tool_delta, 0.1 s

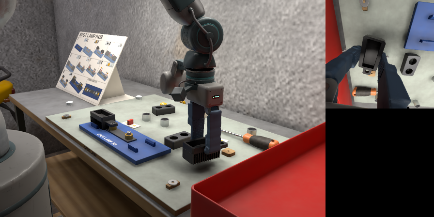R 86 296 674, 1 100 0, -47 1 88, 45. Base. Camera 362, 0 30 95, 100 0 0

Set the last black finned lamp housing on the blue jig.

R520517481503502474491 B500500500
